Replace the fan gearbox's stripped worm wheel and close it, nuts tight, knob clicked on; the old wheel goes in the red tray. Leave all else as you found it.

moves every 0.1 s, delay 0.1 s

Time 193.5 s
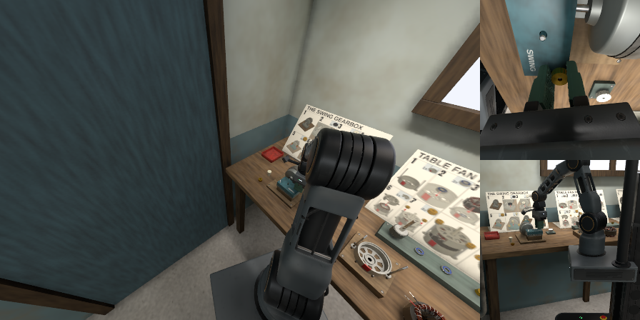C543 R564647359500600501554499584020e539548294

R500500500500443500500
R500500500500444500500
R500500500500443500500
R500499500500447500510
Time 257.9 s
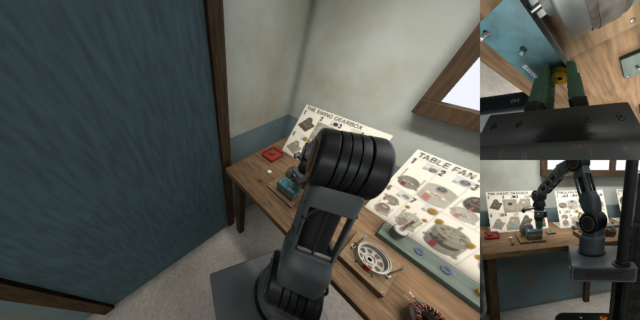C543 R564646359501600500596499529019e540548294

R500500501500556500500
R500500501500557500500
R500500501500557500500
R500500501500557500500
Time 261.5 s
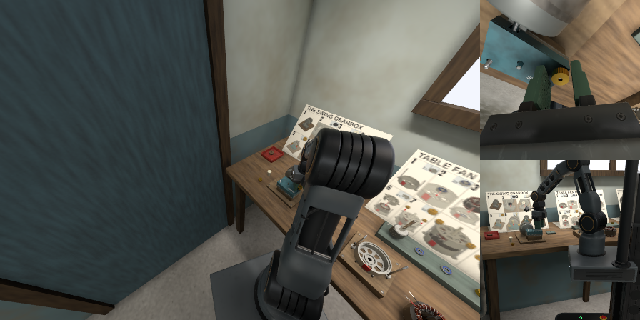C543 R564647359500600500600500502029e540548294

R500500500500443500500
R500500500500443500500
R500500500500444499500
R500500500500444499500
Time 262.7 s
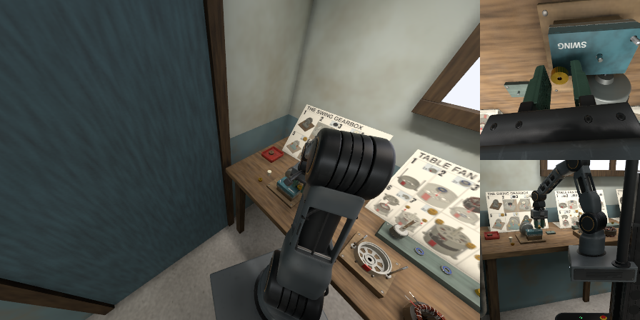C543 R564646359501600501428500570029e539548294

R500500500500500500471
hold
hold
hold
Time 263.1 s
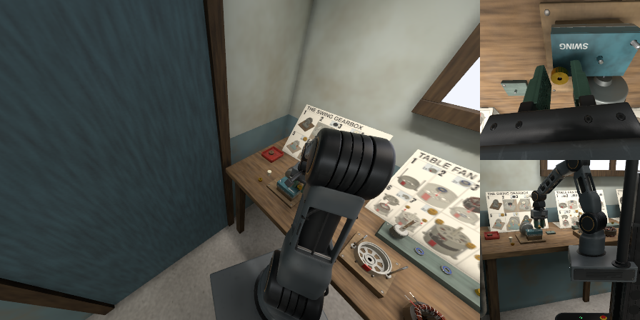C543 R564646359501600501426500568025e539548294

hold
hold
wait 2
R500500500500523500500
R500500500500547500500
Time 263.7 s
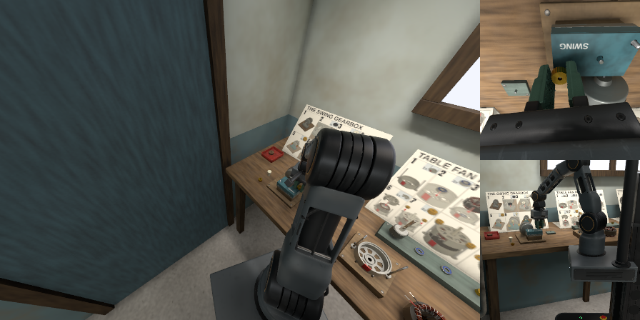C543 R564647359501600501427500568019e539548294

R500500500500556500500
R500500500500556500500
R500500500500557500500
R500500500500557500500
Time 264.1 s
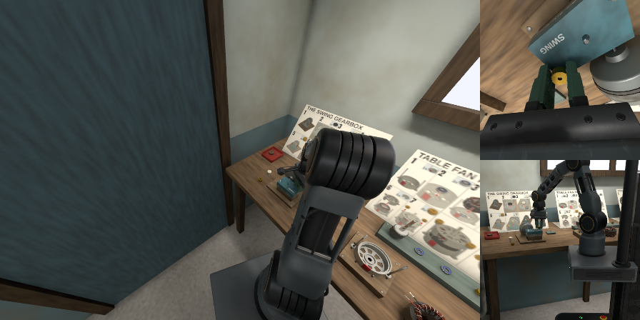C543 R564647359501600500492500600019e539548294

R500500501500557500500
R500500501500556500500
R500500501500556500500
R500500501501557500500
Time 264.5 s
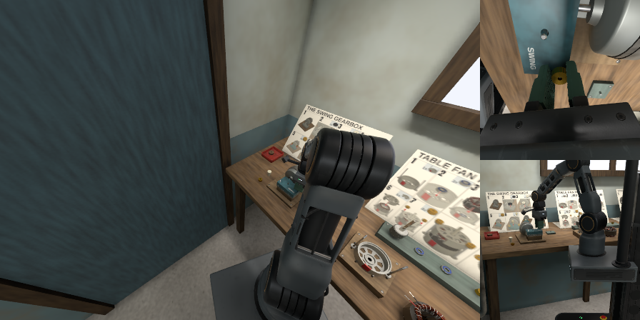C543 R564647359501600500568500573019e540548294

R500500501500557500500
R500500501500556500500
R500500501500556500500
R500500501500557500500
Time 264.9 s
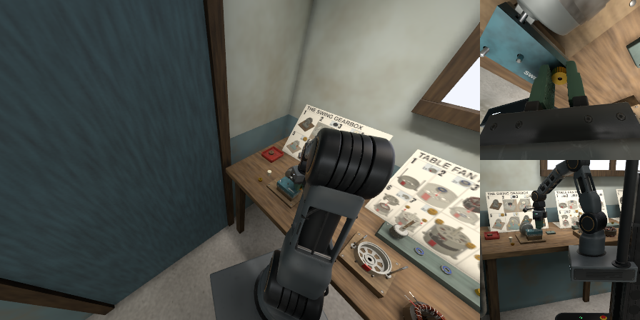C543 R564647359500600500600500509019e540548294

R500500501500557500500
R500500501500557500500
R500500501500556500500
R500500501500556500500
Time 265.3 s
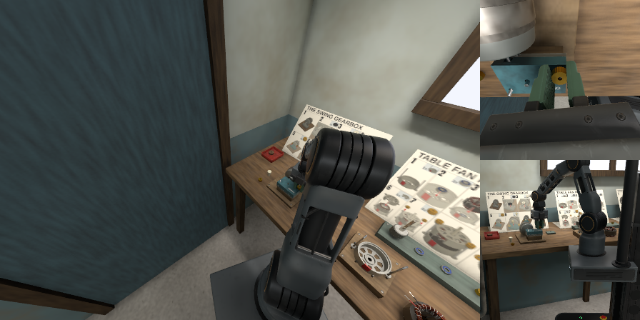C543 R564647359500600500566500425019e540548294

R500500501500557499500
R500500501500557499500
R500500501500556500500
R500500501501556500500
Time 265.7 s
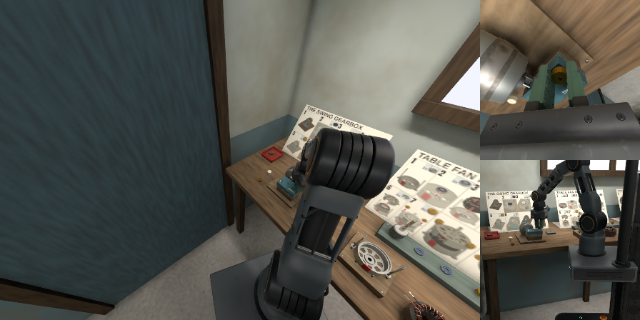C543 R564647359500600500489500401019e540548294

R500500500500557500500
R500500500500557500500
R500500500500557500500
R500500500500553500510
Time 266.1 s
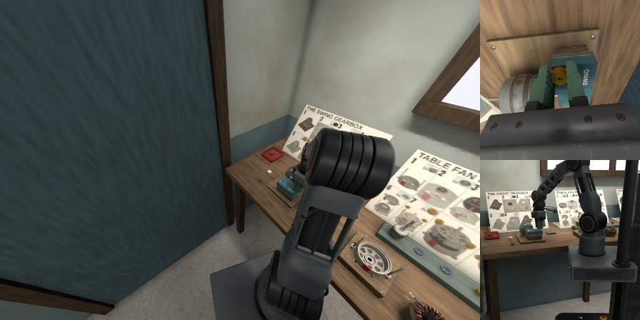C543 R564647359500600500419500441019e540548294

R500500500500533500500
R500500500500512500500
hold
hold
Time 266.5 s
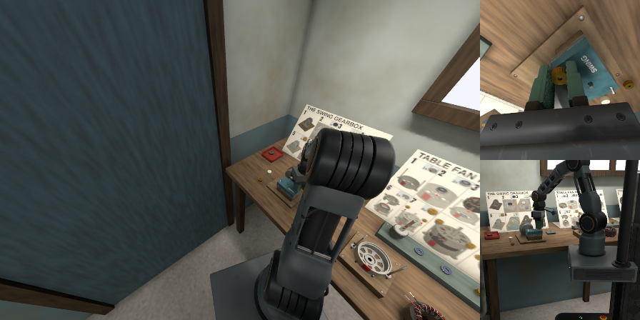C543 R564647359500600501401500488020e540548294

hold
R500500500500496500500
R500500500500477500500
R500500500500456500500
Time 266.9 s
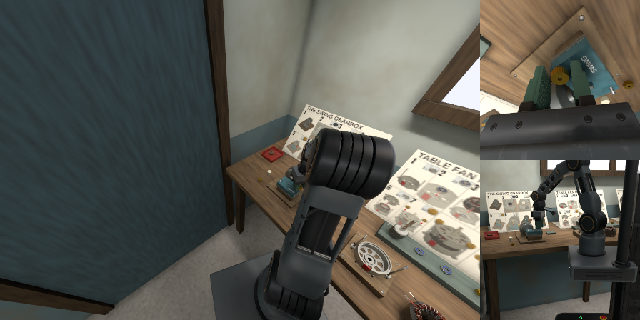C543 R564647359500600501401500485029e540548294

R500500500500446500500
R500500500500444500500
R500500500500444500500
R500500500500443500500
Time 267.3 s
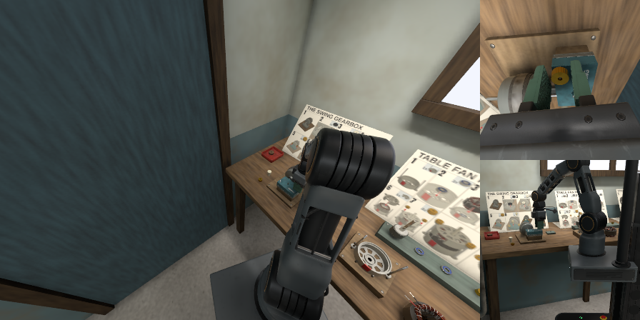C543 R564647359500600500428500431029e540548294

R500500500500443500500
R500500500500443500500
R500500500500444500500
R500500500500444500500
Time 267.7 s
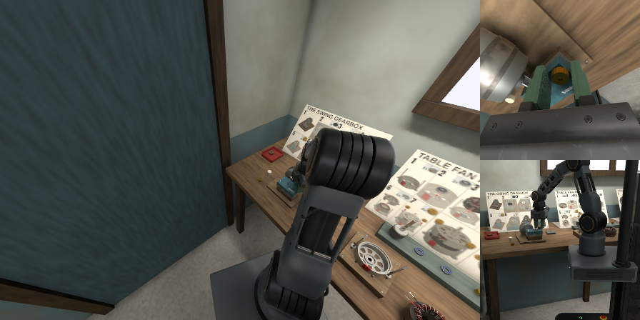C543 R564647359500600500513500401029e540548294

R500500500500444500500
R500500500500443500500
R500500500500443500500
R500500500500444500500
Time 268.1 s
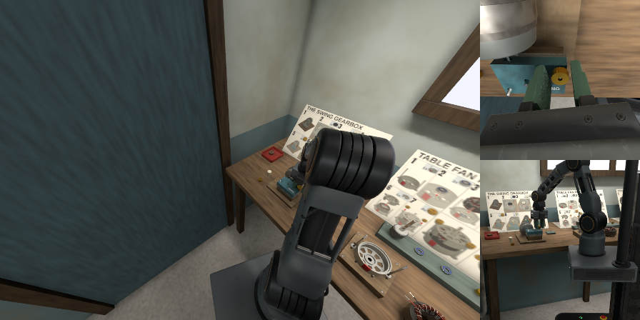C543 R564647359500600501582500443029e540548294

R500500500500444500500
R500500500500444500500
R500500500500443500500
R500500500500443500500
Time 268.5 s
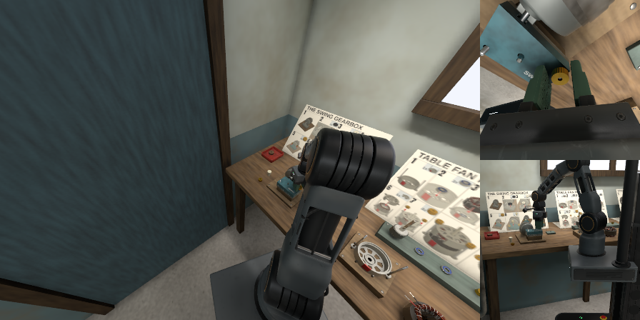C543 R564647359500600501598500522029e540548294

R500500500500444499500
R500499500500444499500
R500499500500443500500
R501500501500447500500
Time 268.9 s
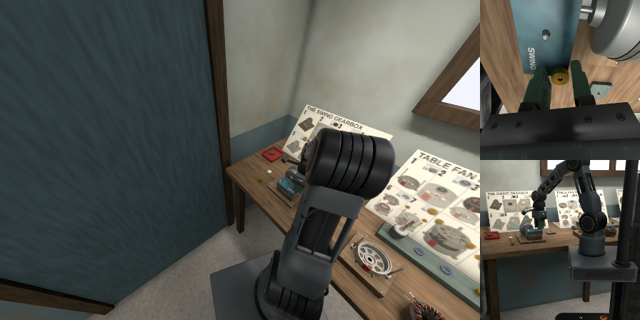C543 R564647359501600501550499587029e539548294

R500501500500467500500
R500500500500488500500
R500499500500498500500
R500500500500500500471
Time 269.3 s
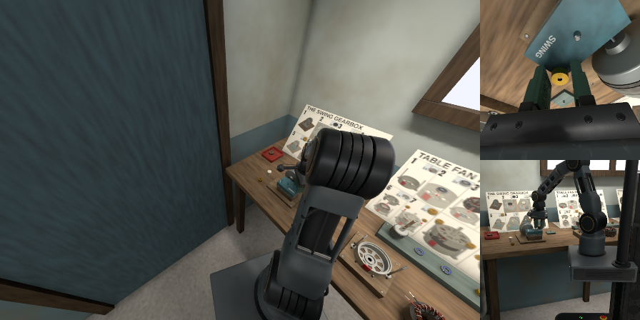C543 R564647359501600501501499600029e540548294

hold
R500500500
hold
hold
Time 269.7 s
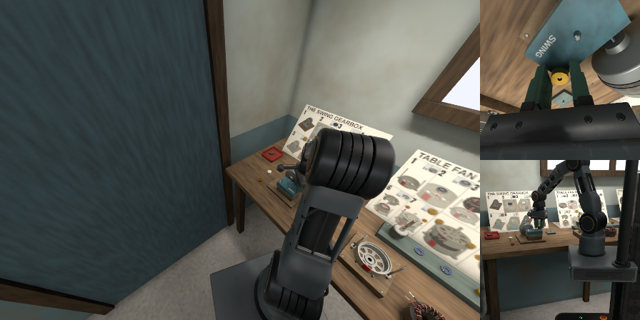C543 R564647359501600501501499600022e540548294

hold
R500500500500504500500
R500500500500523500500
R500500500500544500500
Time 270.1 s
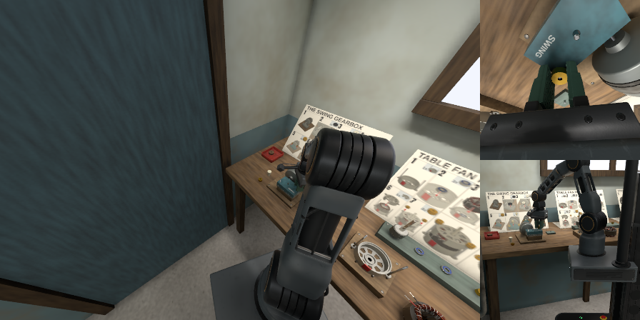C543 R564647359501600501507499600020e540548294

R500500500500554500500
R500500500500556500500
R500500501500557500500
R500500501500557500500
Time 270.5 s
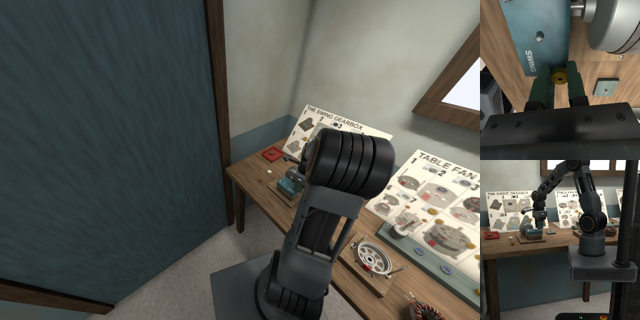C543 R564647359501600500575499566020e540548294

R500500501500557500500
R500500501500556500500
R500500501500556500500
R500500501500557500500
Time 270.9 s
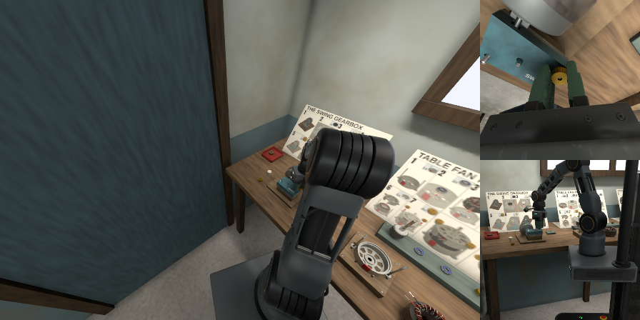C543 R564647359500600500599500489020e540548294

R500500501500557500500
R500500501500556500500
R500500501500557500500
R500500501500557499500
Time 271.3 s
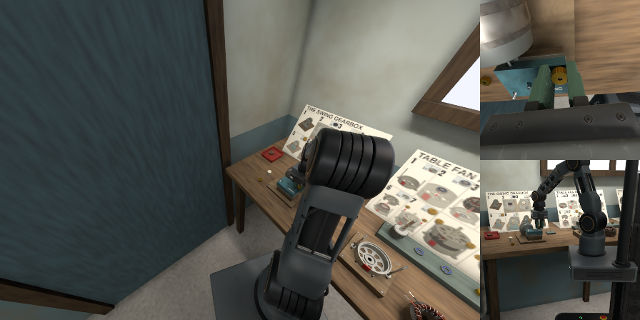C543 R564647359500600500558500419020e540548294

R500500501500557499500
R500500501500557500500
R500500501501557500500
R500500501501557500500
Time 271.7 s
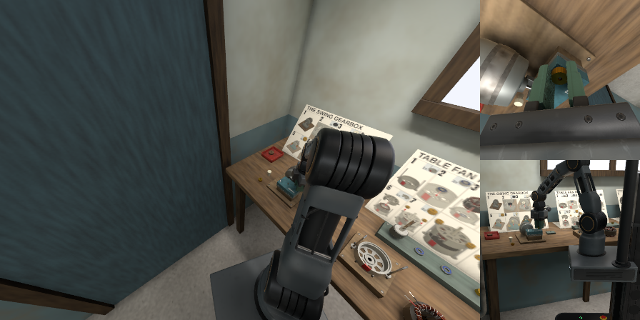C543 R564647359500600500480500402020e540548294

R500500501500558500500
R500500500500558500500
R500500500500558500500
R500500500500554500511
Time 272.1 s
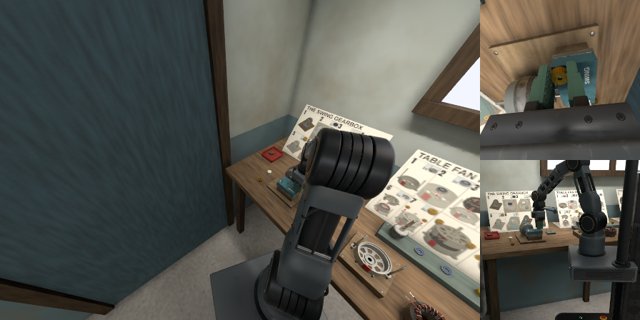C543 R564647359500600501414501448020e540548294

R500500500500535500500
R500500500500514500500
hold
hold
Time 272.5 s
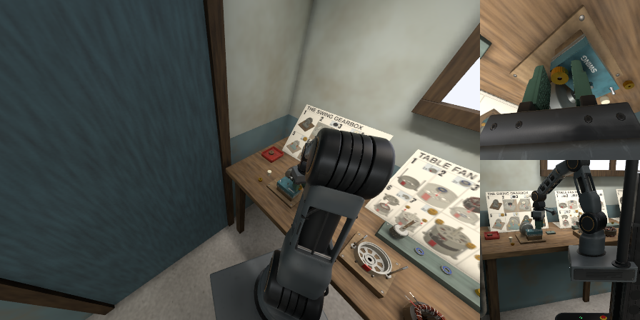C543 R564647359500600501401500487031e540548294

hold
R500489500500499500500
R498480501500495500504
R491478506500480500500
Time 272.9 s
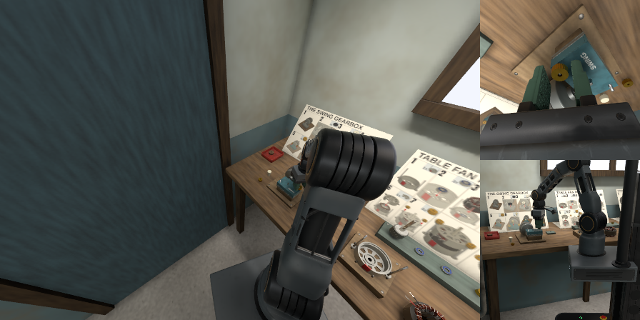C543 R564644359500600501401500486031e539548293

R483482511500464500500
R479488515500454500500
R478494515500450500500
R477499516500448500500
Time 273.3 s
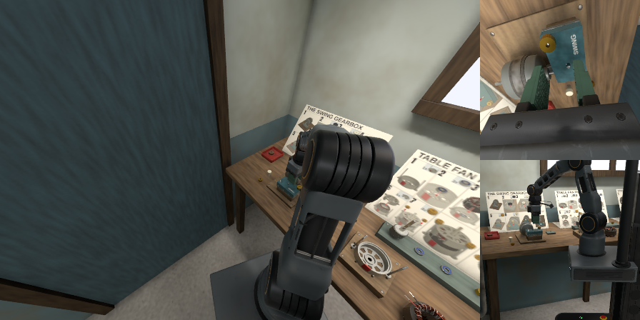C543 R557637364500600501422501437035e537547292

R476501516500448500500
R477502515500449500500
R477504515500449500500
R477506515500448500500
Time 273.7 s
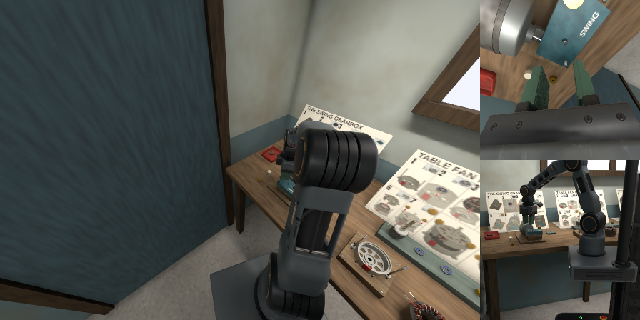C543 R547638370501600501487501401035e535548296

R477508516500448500500
R477510516500448500500
R477511515500449500500
R478514515500449500500
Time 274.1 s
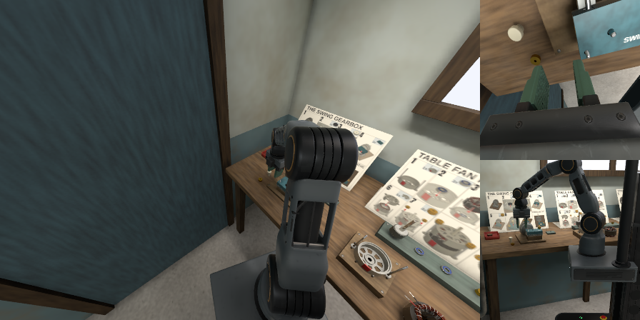C543 R537641377501600501560500420035e532550302

R478517516500449501500
R478524515499450501500
R480528513500454500500
R486528509500468500500
